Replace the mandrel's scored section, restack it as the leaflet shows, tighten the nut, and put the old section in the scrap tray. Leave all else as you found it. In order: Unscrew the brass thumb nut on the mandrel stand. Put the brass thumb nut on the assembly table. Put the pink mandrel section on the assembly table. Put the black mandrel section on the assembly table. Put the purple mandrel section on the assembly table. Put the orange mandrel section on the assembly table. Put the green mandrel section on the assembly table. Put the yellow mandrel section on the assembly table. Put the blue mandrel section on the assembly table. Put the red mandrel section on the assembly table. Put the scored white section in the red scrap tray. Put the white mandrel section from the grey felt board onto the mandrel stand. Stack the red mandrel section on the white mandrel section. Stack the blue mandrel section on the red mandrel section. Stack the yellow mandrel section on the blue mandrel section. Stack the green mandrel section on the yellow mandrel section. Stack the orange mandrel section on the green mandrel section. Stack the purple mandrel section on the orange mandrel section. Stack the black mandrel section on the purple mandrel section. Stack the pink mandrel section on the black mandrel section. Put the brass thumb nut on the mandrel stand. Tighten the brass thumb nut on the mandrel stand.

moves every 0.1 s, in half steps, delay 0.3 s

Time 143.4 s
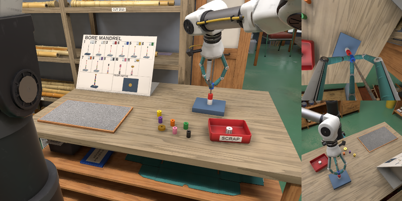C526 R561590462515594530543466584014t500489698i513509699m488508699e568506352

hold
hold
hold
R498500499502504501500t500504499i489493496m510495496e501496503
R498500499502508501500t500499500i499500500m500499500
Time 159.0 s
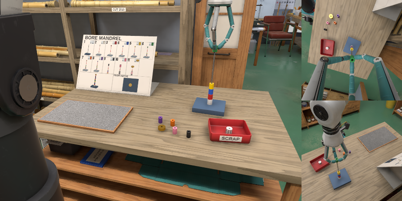C526 R561551463500600500546500589013t500488698i512508699m490507698e564489371

R496614500
R496610500
R496588498
R496562498
R498532499
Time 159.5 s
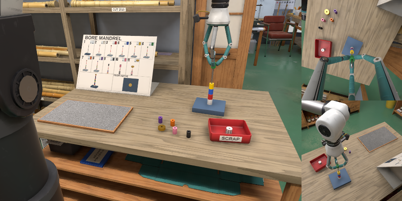C526 R561569463500600499546501589013t500488698i512507699m489507698e562494371

R496514498
hold
Ri478489491m520494493
hold
hold
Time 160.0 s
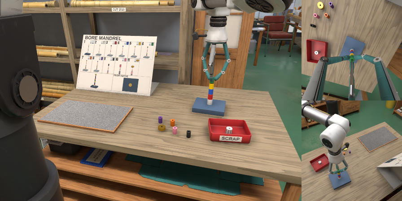C526 R561583463500600500546500589013t500488698i512507699m490507698e558499371

R498498499500504500500t500506498i489494496m510497497
R498498499500508500500t500499500i500499500m500499500
R498500499500508500500i501500500m499500500
R495494497t500499500i501501500m499501500
R491474487500498500500t500499500i501501500m499502500
R482452469500492500500t500498500i502502500m498502500
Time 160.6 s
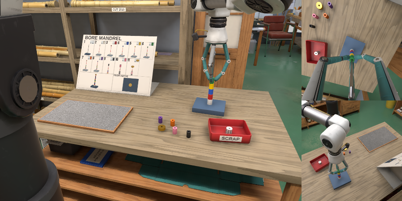C526 R561583463500600500548500588016t500486699i513507699m488506699e558499371

R462450435t500491500i507504500m492505500e554494439
R442468403500494500500t500490500i509505500m489506499
R416512393t500492501i507503500m492504500
R396552403m497501501
R381586420
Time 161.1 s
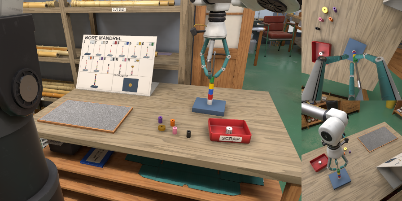C526 R558577458500600500546500589030t500479699i518511699m482511699e562499367

R376602431m501499500
R377606438
R384602442
R398588449
R416570457
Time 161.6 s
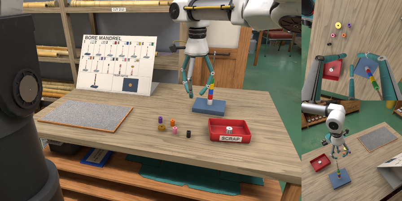C526 R536590439500600500545500589041t500473700i523513699m476513700e566507353

R446544474e484522492
R471520486
hold
hold
hold
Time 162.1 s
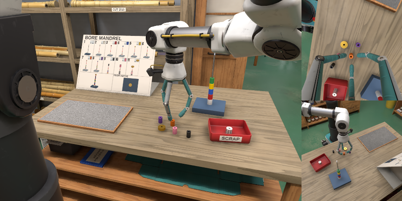C526 R518606430500600500545500589041t500473700i523513699m477513699e559517350

hold
hold
R500498500
hold
R500498500
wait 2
R499510497t500506500i496498500m505497500
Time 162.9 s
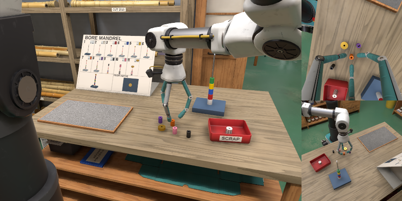C526 R518607430500600500545500589041t500473700i523513699m477513699e559517350

R499524497t500511500i491495500m510495500
R500532496t500512500i490494500m510494500
R499528497t500505500i491495500m504498500
R499518497t500504500i496498500m504498500
Ri499500500m501499500
Rt500508497i493496497m509495497
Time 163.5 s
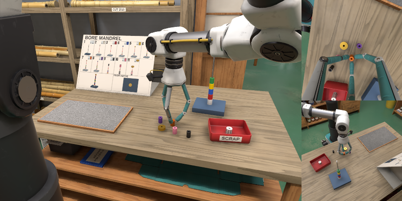C526 R519611430500600500545500589018t500486700i514508699m487508699e558518350

Rt500513495i485491493m517491493
Rt500516494i480488491m521488491
R496496498t500514494
R496492498t500514495m519490492
R498482499
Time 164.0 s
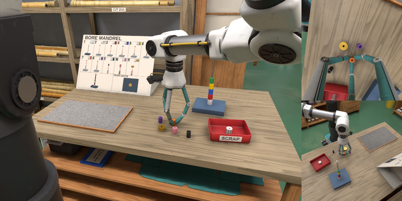C526 R519613430500600500545500589012t500489699i511507699m489507699e557519350

R500456500t500513495
R505424504
R519390516
R539366530
R555358542e539438525
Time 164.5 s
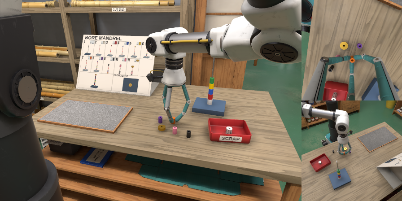C526 R519609430500600500545500589012t500489698i511507699m489506699e558518350

R566356552m520491492e535432533
R571358556
R572358557
R572358557
R575360556
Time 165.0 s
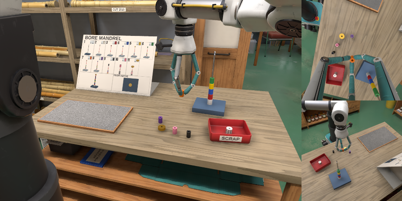C526 R528582438500600500545500589012t500490698i511507699m489507699e565508353

R576364559
R580376561
R586408566
R589444568
R576488559
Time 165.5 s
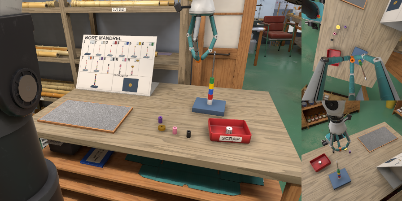C526 R545554450500600500545500589012t500490698i511507699m489507699e568495361

R555516542
R530522521t500512496i480489491m521491491
hold
hold
hold
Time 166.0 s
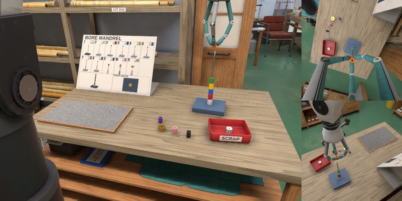C526 R560547463499600499545501589012t500490698i512507699m489507699e565487371

hold
R496498498501500498500
hold
R495498496
R494500495
R495504496
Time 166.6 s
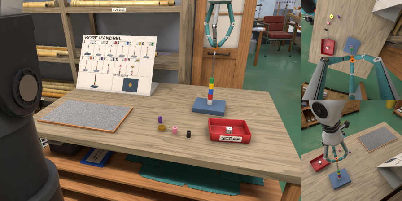C526 R561548463500600500545500589012t500490698i512507699m490507699e565488372

R495508496
R497512496
R497520496
R497546496
R496576498e490522497
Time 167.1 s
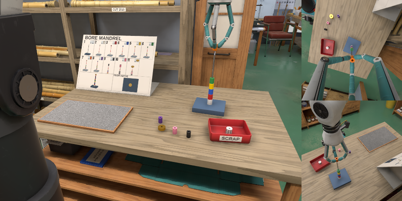C526 R561549463501600500545500589012t500490698i512507699m490507699e565488371

R496606498t501511497i478490491
R497616501
R496604498
R496578498t501512496i478489490m520492492
R496544498
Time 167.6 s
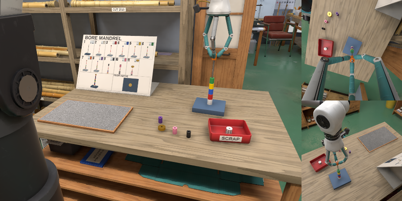C526 R561561463500600500545500589012t500489698i512507699m490507699e563492371

hold
Rt501512496i479490491
hold
hold
R498498499500506500500t501506498i489495496m510496496
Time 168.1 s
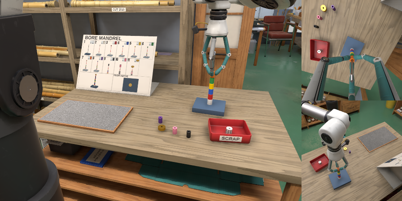C526 R561577463500600500545500589012t500489699i511507698m489507699e560497371

R498500499500510500500t500501500i500500501m500500501
Rt500499500i501500500m499501500
R497496496t500499500i501501500m499501500
R493474488500496500500t500498499i502501499m499501499
R484454472500492500500t500498500i502502500m499502500
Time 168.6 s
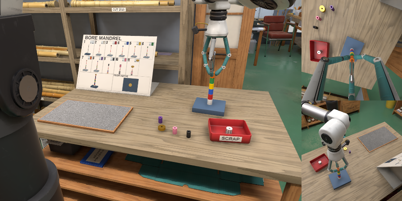C526 R561577463500600500548500588015t500487699i512507699m488507699e560497371

R467450440t500491500i507504500m493504500
R445466411t500489500i509505500m491505500e554504426
R417506404500498500500t500491500i507503500e540520426
R395542418e515532445
R378578439i501500501
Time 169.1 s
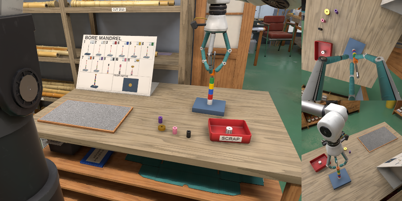C526 R558571458501600500546500589028t500480699i518511699m482511699e563497367

R370594457
R366602464m500499500
R367602467
R373600468
R382594469
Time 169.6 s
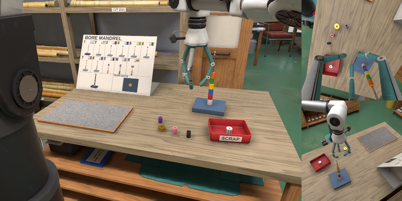C526 R536583443501600500545500589040t500474699i523513700m477514699e566504356

R399582474
R417564478
R447540485
hold
hold
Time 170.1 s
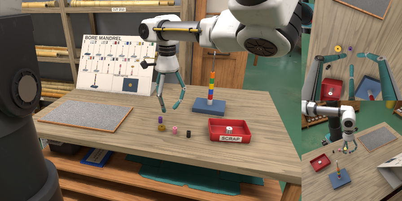C526 R512603437500600499546500589040t500474699i523513700m477513699e554517357

hold
hold
R497512496t500502501i497499500m502499501
R497524496t500507501i492496500m507497501e498502499
R495532496t500512500i489494500m510494500
R497528496t500512500i490494500m511494500
